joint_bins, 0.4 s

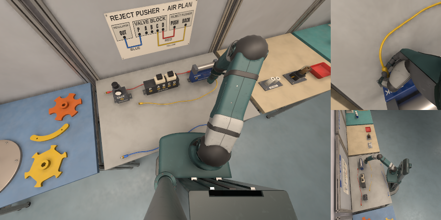R joints 18 49 95 14 -147, 645 -221 899, 63 -55 -55, -25 53 -81, 3, tips 19 34 106, 18 58 107, 6 45 62. Torso joints 698. Base. Head 0 64. Camera 2 173 1628, 44 0 -90, 0 -100 0

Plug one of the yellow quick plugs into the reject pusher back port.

127 129 125 130 126 0 128 128 128 128 128 128 128 128 128 128 128 128 128 128 128
